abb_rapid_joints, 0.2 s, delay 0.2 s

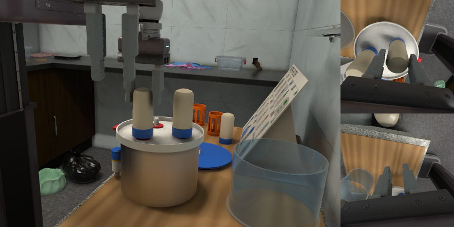R joints 26 37 23 80 0 39 -135, 470 -388 328, 0 -1 -100, -94 -33 0, 26. L joints -43 52 27 66 0 36 135, 406 -137 238, 0 1 -100, -100 -2 0, 49. Torso joints 932. Base. Camera 636 -704 375, -28 92 -27, 95 30 4
T_ROB_R: MoveAbsJ [25.7,37.4,23.2,79.6,-0.3,39.3,-135.0], vmax, fine, tool0;
T_ROB_R: g_MoveTo 25.6;
T_ROB_L: MoveAbsJ [-43.4,51.7,26.5,66.2,-0.4,35.6,134.8], vmax, fine, tool0;
T_ROB_L: g_MoveTo 49.0;
Set_torso [932.0];
Set_base [0.0,0.0,0.0];

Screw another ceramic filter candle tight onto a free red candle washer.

T_ROB_L: MoveAbsJ [-43.4,52.3,26.6,65.9,-0.4,35.4,130.7], vmax, fine, tool0;
T_ROB_L: g_MoveTo 37.8;
Set_base [-0.1,-0.1,0.0];
